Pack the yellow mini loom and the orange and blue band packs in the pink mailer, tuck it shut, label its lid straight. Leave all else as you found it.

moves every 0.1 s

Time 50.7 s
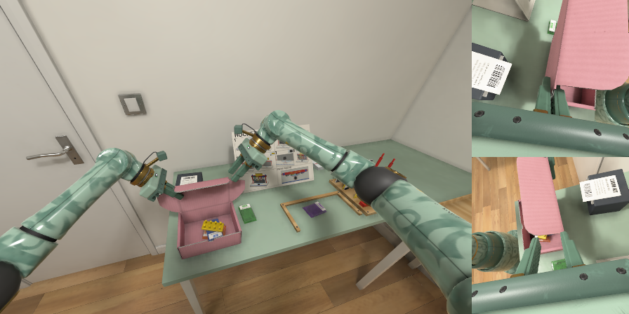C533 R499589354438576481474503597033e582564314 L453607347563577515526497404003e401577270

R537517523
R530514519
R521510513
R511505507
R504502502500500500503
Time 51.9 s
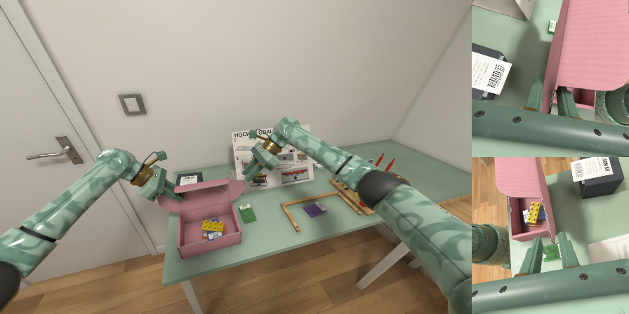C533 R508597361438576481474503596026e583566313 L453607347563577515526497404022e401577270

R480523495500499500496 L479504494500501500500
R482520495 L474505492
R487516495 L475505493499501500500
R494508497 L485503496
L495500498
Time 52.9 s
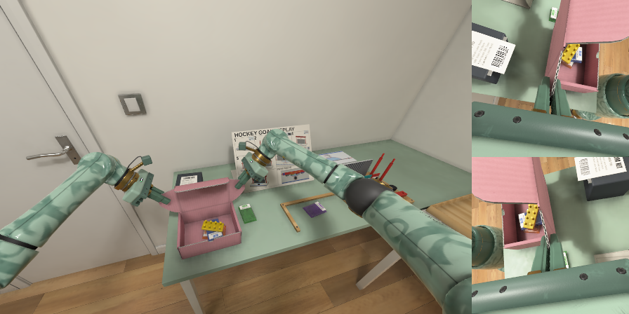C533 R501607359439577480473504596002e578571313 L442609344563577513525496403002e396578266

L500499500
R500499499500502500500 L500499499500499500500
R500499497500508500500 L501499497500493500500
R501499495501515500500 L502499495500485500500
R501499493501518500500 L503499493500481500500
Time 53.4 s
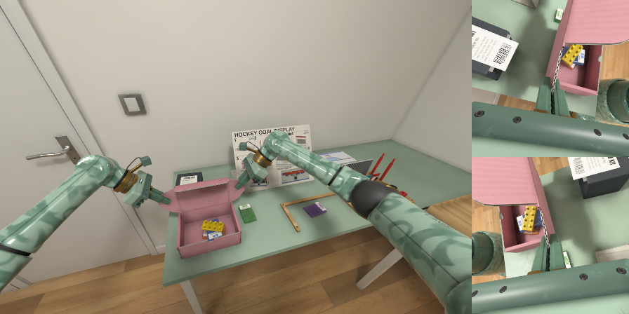C533 R501607359437577487484504599002e583572311 L442609343561577520535497406002e394579262

R501499493500519500500 L503499493499481500500
R500499494500519499500 L504499494499481500500
R499499494501519499500e518497493 L504499495499481500500
R499499494501520499500 L504499495499480500500
R498498494501519499500 L505499495499481500500
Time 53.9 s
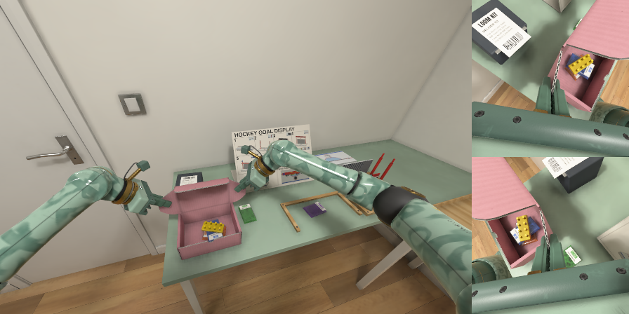C533 R501606356438578509519503598002e593572307 L444609340549577540565497424002e388582254

R498499494501519500500 L505499495499481500500
R497499494501519500500 L506500496499481501500
R497499494500518499500 L506500496499481501500e503506499
R496499494500518499500 L506500496499481500500
R495499494501518499500 L507500497499481500500
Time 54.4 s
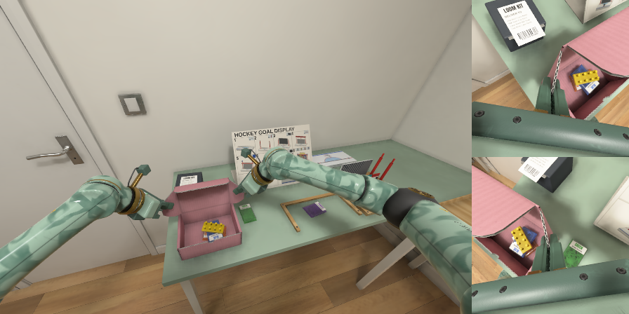C533 R500606353446579530552503586002e595572306 L446608338531578554588498452002e388584251

R494499495501519499500 L507500498499481500500
R494499495501518500500 L508500498498482500500
R494499495501518500500 L508500498498482500500
R493499496501518500500 L509501498498482500500
R492499496501517499500 L509500499499483500500
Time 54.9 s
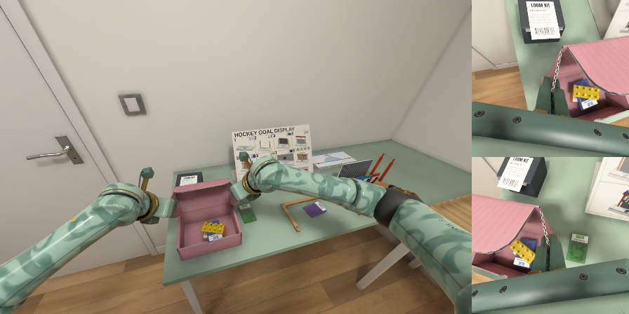C533 R498606350461579547579502562002e590574308 L448608337509578562599499487002e393587256

R492499496501517500500 L509501500498483500500
R492499496501517500500 L510500500498483500500
R491499497501517500500 L510500500498483500500
R491499497501517500500 L510500501498483500500
R490499497501517500500e473499507 L510500501498483500500
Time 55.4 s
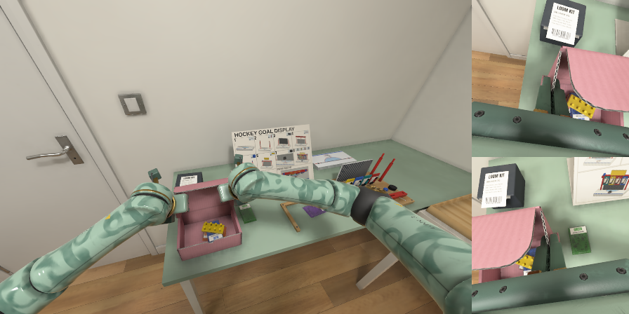C533 R496606349481579558595500531002e578576311 L451608337486578561598500522002e404589263

R491499496502515500500 L511501500500485500500
R494501493508508502500 L510503496505492501500
R497503488513501504500 L509505491512499503500
R498506487516499504500 L509507488515502504500
R498507487517499504500 L509508488515503504500
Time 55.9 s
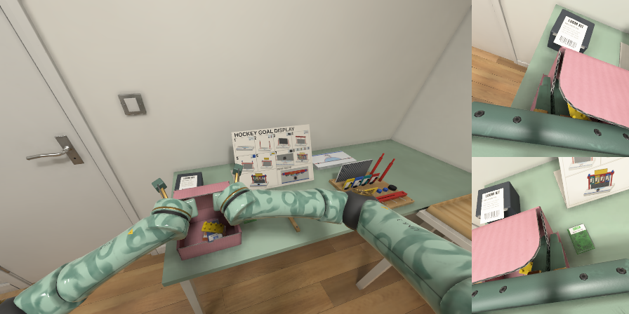C533 R496608346487568573599502515002e574580310 L453610335472567569592499539002e409594262

R498508488517499504500 L509510489515503504500
R498508489517499503500 L509511489515503505500
R498509489517498503500e501512492 L509512489515503505500
R497510490516498503500e500510493 L508512489515503505500
R497510490516499503500e498511493 L508513491514503505500
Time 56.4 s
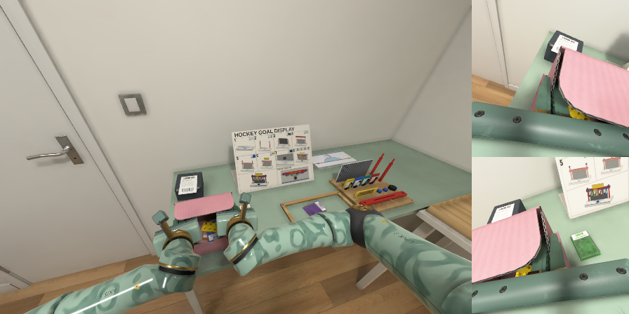C533 R497612341483540590599506516002e577587305 L454614330467540586592495538002e406599256

R497511491516499503500 L508514491514503505500
R497511492516499503500 L508515492514503505500
R497511493515499503500 L508515493513503505500e503505497
R496507495509499501500 L507511495507503503500e502502500
L506507497
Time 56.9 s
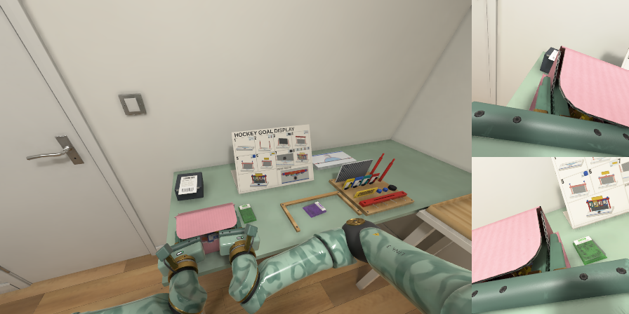C533 R498617338481513597598509518002e577594301 L455618327465512593593492536002e407601253

hold
L506505498497503501500
R494501499499498498517
hold
R497499501
hold
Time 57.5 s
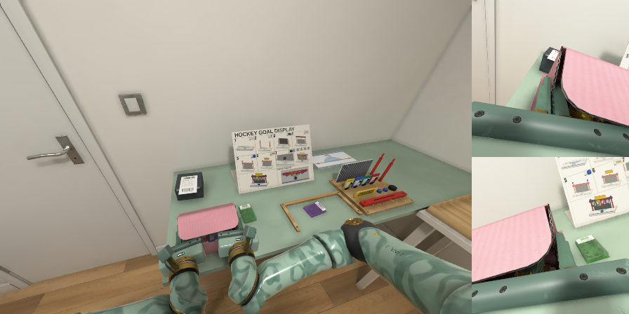C533 R497617337480514597598508519020e577593301 L456618327466512593593492535002e407601253

R500499500
R501498491
R503496480
R506495467498500497500e504512489
R508495461496498493505e505511488
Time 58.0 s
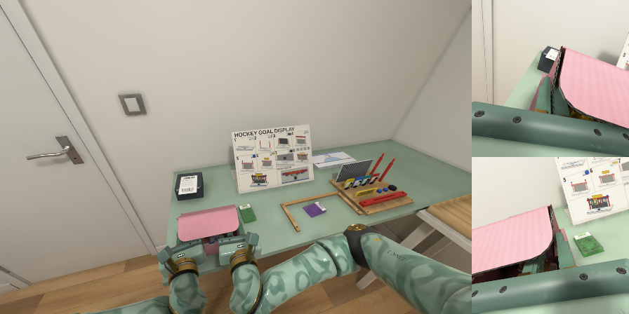C533 R498616329480516597598507519020e578596298 L457619327468512594594491533002e406601253

R506498471490494486500e507501497
R503501487486491480511e508489507
R502502496483489476500e507482514
R502502498483488476505e505480514
R504500498484488476500
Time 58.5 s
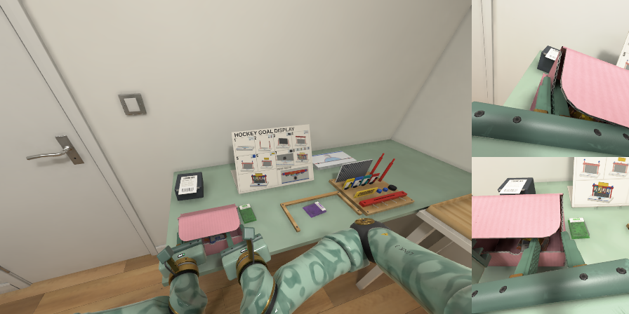C533 R500616321475546585591482537035e581591301 L457619327468512594594492533002e407601253

R505498498485487476507e502478515
R505495498485486476500e500475517
R506493499486485477509e500472517
R507490501486483477500
R506488502487482478511
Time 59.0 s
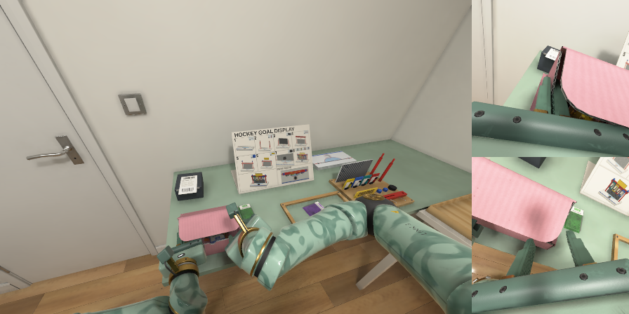C533 R503613320480574564565461566051e582578309 L457619327468512594594492533002e407601253

R504483504487480481500
R501479507487478483515
R496474511487475487500
R489471513485475492518
R478469515483476498500
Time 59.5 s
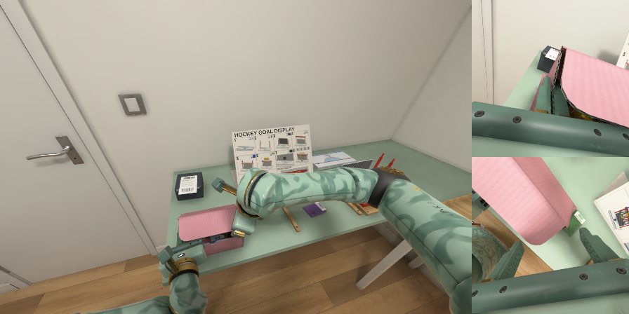C533 R502601324482591536521467592095e583563314 L457619327468512594594492533002e407601253

R467470517480478503504e480493507
R459476516478481506500
R454483513477483505500
R454496509477485501500
R456507504477485497500
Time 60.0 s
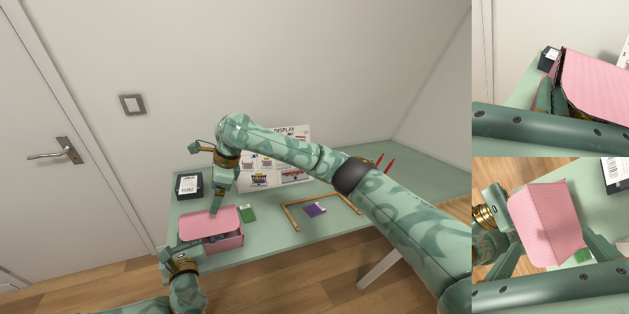C533 R482591331471595490489507599099e564559319 L457619327468512594594492533002e407601253

R469515498482487494500
R483517494489489494500
R495512495496493496500
R499506498
hold
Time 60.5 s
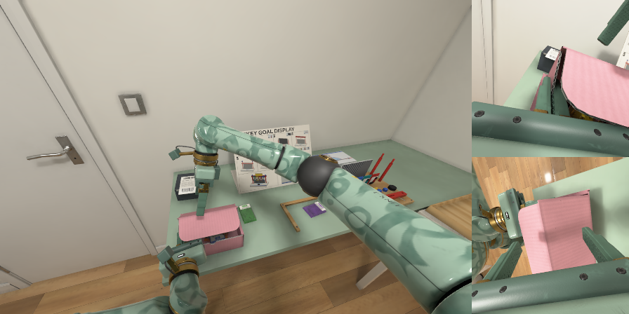C533 R473596330481593468474526593099e548558318 L457619327468512594594492533002e407601253

hold
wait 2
R500500501
R500501501
R500501501
hold
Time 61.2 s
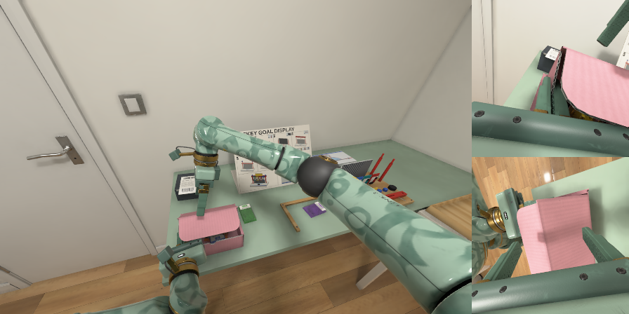C533 R473597330481593469474526593099e548559318 L457619327468512594594492533002e407601253

hold
hold
R503507493500501500496
R505516486501502500485
R504525483502503500500
R501527485503502500489
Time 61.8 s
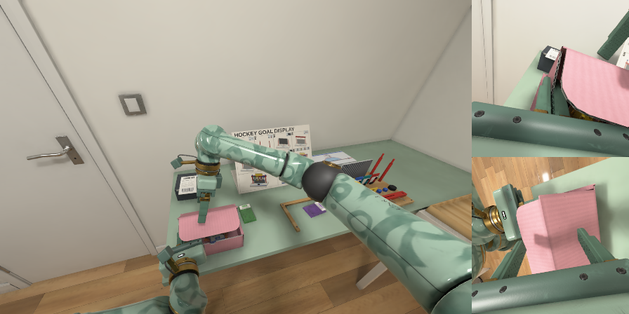C533 R474603326481594471477524594084e552563317 L457619327468512594594492533002e407601253

R499520491505501501500
R500511496507500502500 L499504501498499501517
R500505499505500502500
Re501507498 L499500501498499500500
hold
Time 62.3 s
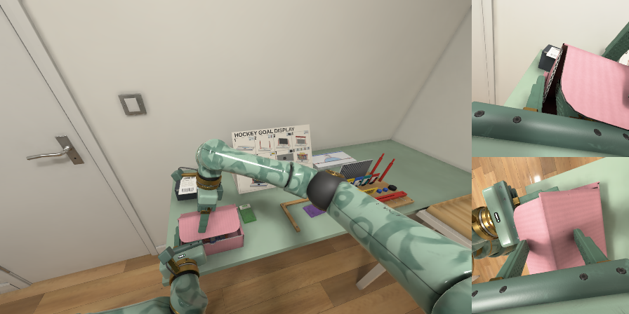C533 R474608324478595478477517596073e555568316 L457620327468513594594493533019e407601253

L500498499
L503497491
L506496481499500499500
L508495468498501499500e498509486
L504496462497503498509
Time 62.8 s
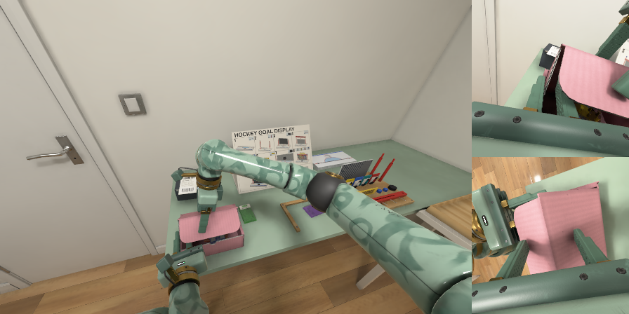C533 R474608324478595478477517596073e554569316 L459618319468515594594494533019e407604249

L490500472494507498500
L476504486491511498523
L470506496490513498500e450459495
L472506501489513497512e454454496
L477506508489512497500e463454498
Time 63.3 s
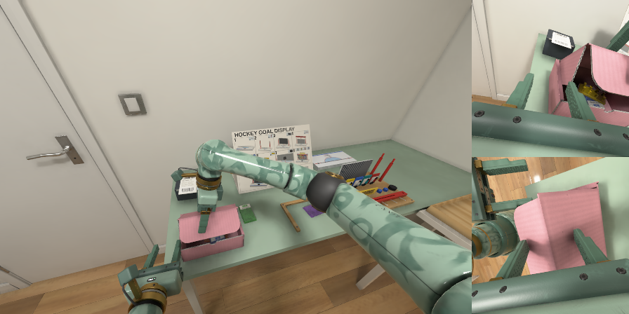C533 R474608323478595478477517596073e555569316 L449620312487530594598493516054e387590244

L483505515489512497509
L488505522489513498500
L491504525489513498508
L492504526488513497500
L493503524489513497509
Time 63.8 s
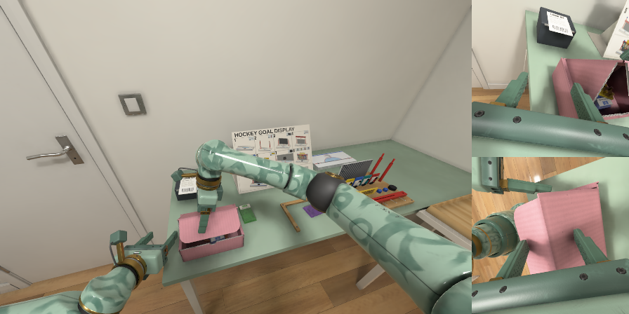C533 R474608323478595478477517596073e555569316 L442623323509548587599490496071e377571245

L494502520491511497500e495474507
L496502513493508498500e497480507
L498500507e499488505
hold
hold
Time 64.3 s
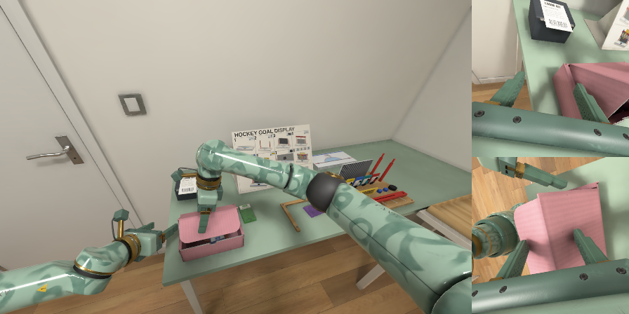C533 R474608323478595478477517596073e555569316 L440623330520556580598486485080e375562247

hold
L502504500
L504508501
L503509501
L501507500
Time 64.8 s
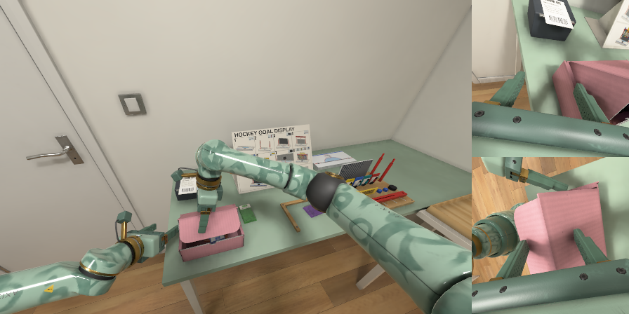C533 R474608323478595478477517596073e555569316 L441626330520556580598486485080e376564248

hold
hold
L500502499
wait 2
L500503499
L500504499
hold
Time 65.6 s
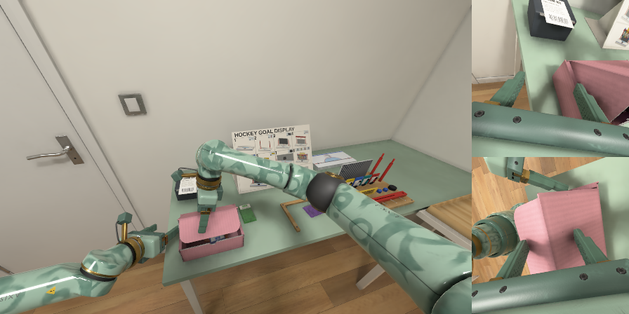C533 R474608324478595478477517596073e555569316 L441627330520555581598485485080e376565248

L500504499
hold
hold
R500502500504500501497
R500503501509500502494
R500504502511500502500
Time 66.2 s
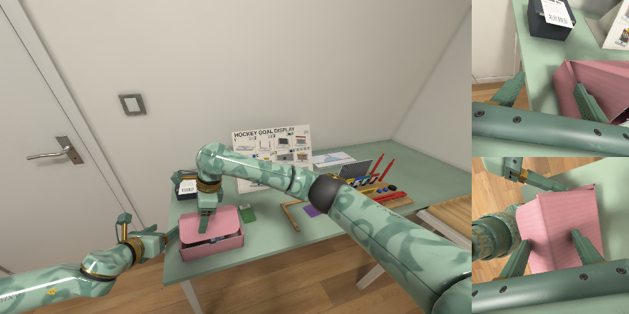C533 R474609324477596486477508597067e556570316 L441627330521555581598485485080e376565248

R500504503512499503493
R499504503512499503495
R499504503512500503495
R499503503512500503494
R499503504512500503492
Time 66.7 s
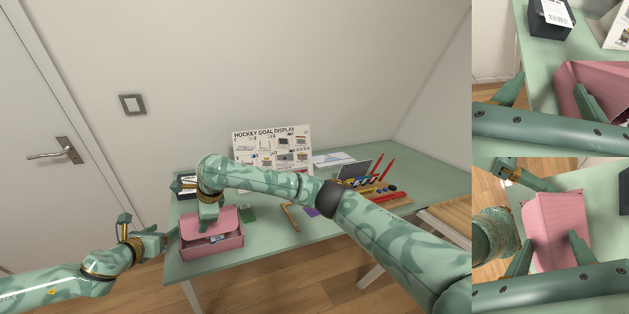C533 R473611325472596507476486596054e559573315 L441627330521555581598485485080e376565248

R499503504512500503500
R499503503512500503494
R500504502512500503495
R500506500512500503497
R501508498512500502500
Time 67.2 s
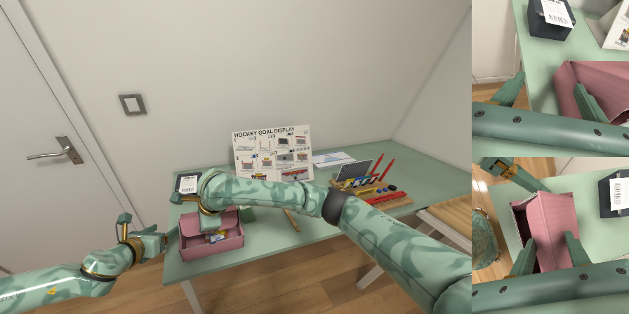C533 R473613326466590527478464591044e562577313 L441627330521555581598485485080e376565248

R501510497513500502500
R501512495512500503500
R501512495512500503500
R501512495511500503500
R501511496509500502500
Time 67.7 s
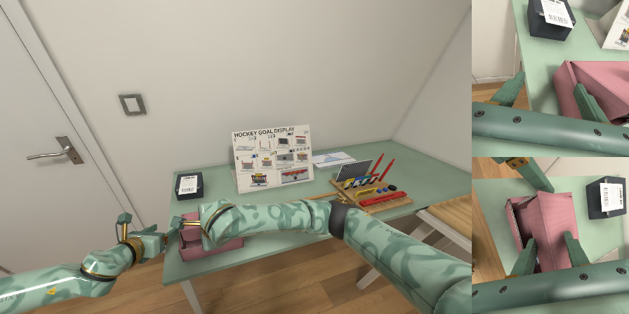C533 R474618324462580546481444581044e565585309 L441627330521555581598485485080e376565248

R501507497505500501503
hold
R500502499
R500501500500500500497
hold
hold
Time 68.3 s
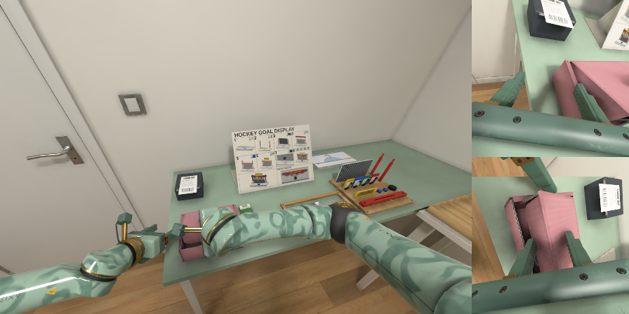C533 R474619323461578549481442579047e566587308 L441627330521555581598485485080e376565248

R502502498494500498500 L495494498
R504503496488500497512 L488484496499501501500
R505504494484500496500 L475475494499501499500
R504505492483500496510 L468474493497501495500
R503507491483500495500 L478482496494503486500
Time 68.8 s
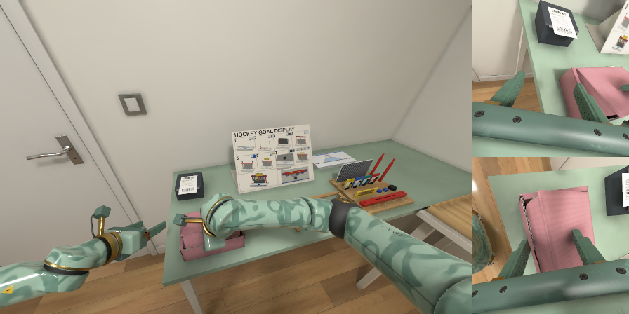C533 R476621320466589529478462590069e566584309 L431617328525557579597479485080e371557240

R503508491483500496505 L494491502491505477497
R502511493485500496500 L504496509492504472500
R502514495487500497500 L508495514494501470500
R501514497 L510495518496496469500
R501513498497500499500 L511494523498492470497
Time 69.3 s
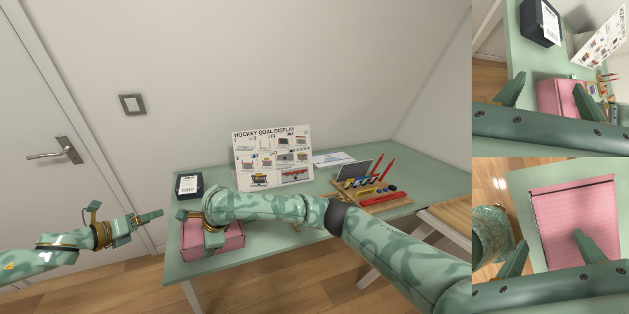C533 R476627317470595511477482596074e565583310 L433615334552544573573433488074e370557239

R501508499 L512494526499488472500
L513492528499485473500
L513492529497481475500
L513493529495478478500e531561498
L513495527492476480500
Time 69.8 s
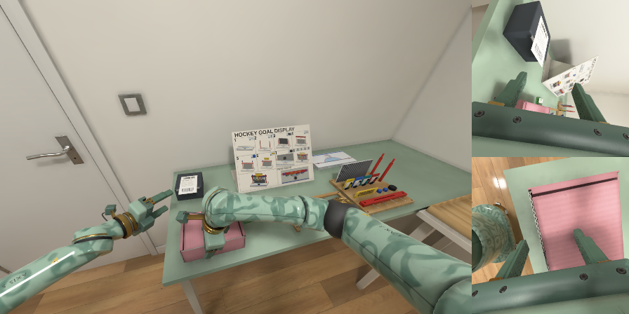C533 R477628317471595511476482596074e565584309 L440611349543527586537408510074e380583239

L512495525489475483497
L511497522485475485500
L511500520482476486500
L510503516479479487500
L508505512478482489500
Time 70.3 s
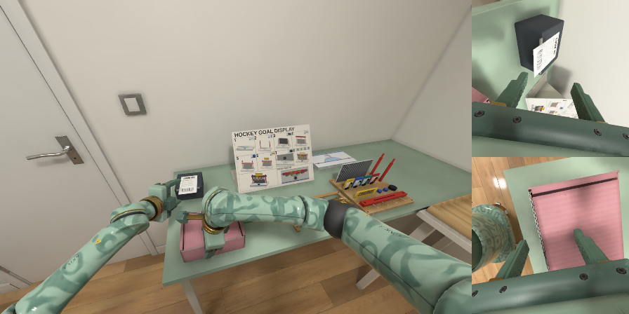C533 R476628317471595511476482596074e564584309 L446612359517546587501411546071e401600247

L505505509481487492500e522497527
L504504506485491494500e514494521
L502502502491495497500
L500500500497498499500
hold
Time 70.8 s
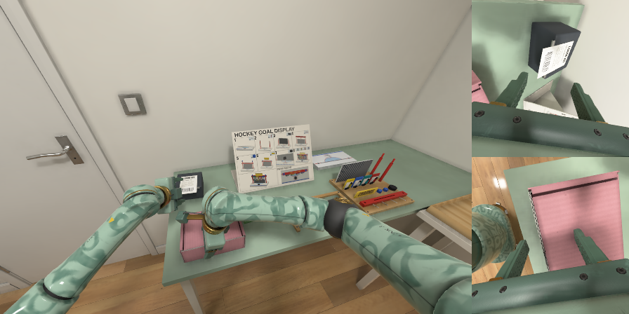C533 R476628317471595511476482596074e565584309 L447613361511560579489421561071e408599256

hold
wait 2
L501504507
L501510515500500500494
L501515522
L501517524500501500493
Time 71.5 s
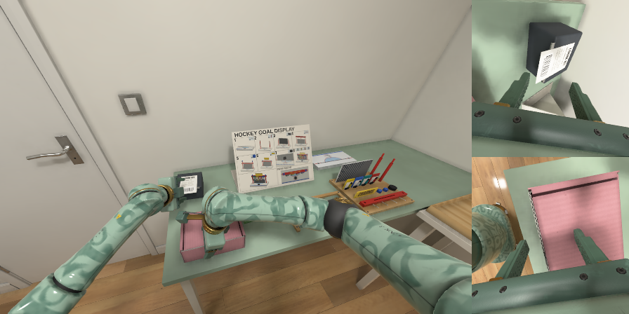C533 R477628317471595511476482596074e565584309 L447617367512560579489421561065e410598259

L501515521
L502511516
L502505508
hold
L500499500
hold
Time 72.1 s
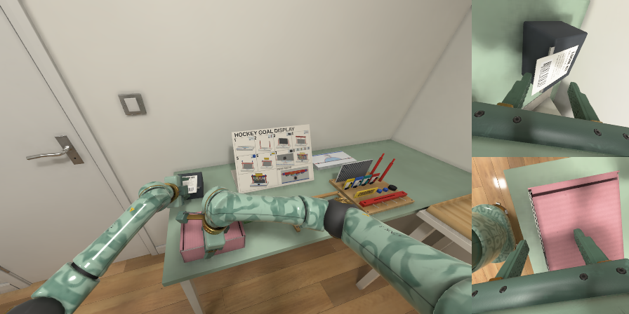C533 R477628317471595511476482596074e565584309 L448622374512560579489421561060e415597263

L500500500500500500460
L500500499500500500460
L500499499500500500460
L499499502501499500478
hold
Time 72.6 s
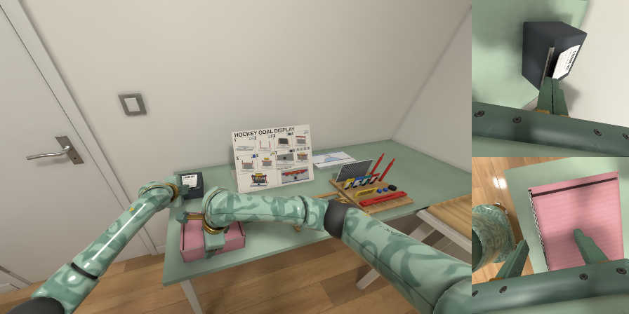C533 R477628317471595511476482596074e565584309 L447622374512559579489421561000e415597263

L500500499500500500500
R500499500 L500498500
R500490500 L500492502
R502479502499502501493 L500482504
R513473510498508504500e515490504 L499472506e497487510
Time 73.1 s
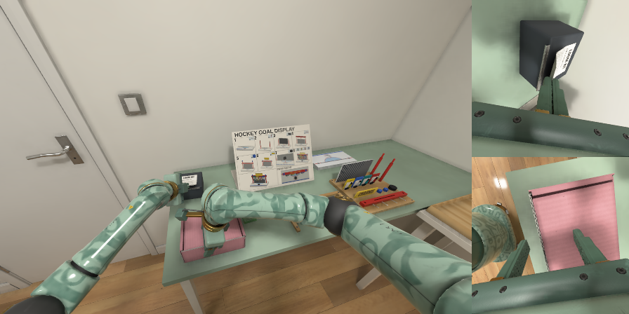C533 R477624317471595510477483596067e565582310 L447619375512560579489421561000e415596264

R525475519496515506481 L499466507e496484512
R535482526494521508500 L500460508500502500500e495481513
R539489530494524510477 L501458507500506500500
R540493531493524510500 L503469500501515500500
R540494530494524510475 L507483491501525500500
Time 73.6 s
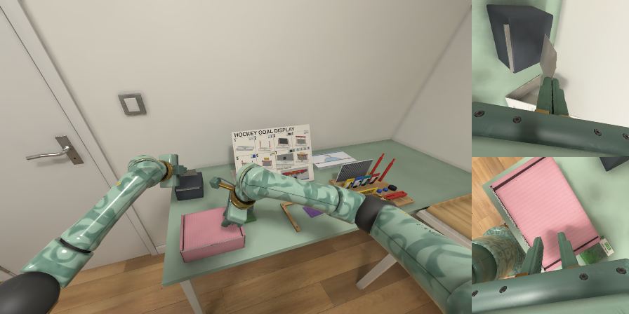C533 R494615331461591513515492599025e584579307 L448601378520559578495421561000e411587270

R532495525495520508500 L511493481501531500500
R524496518496514506500 L514494474500532500500
R513497510498508503500 L517495468499532501500
L520496464499533502500
R500500500 L523497460499533502500
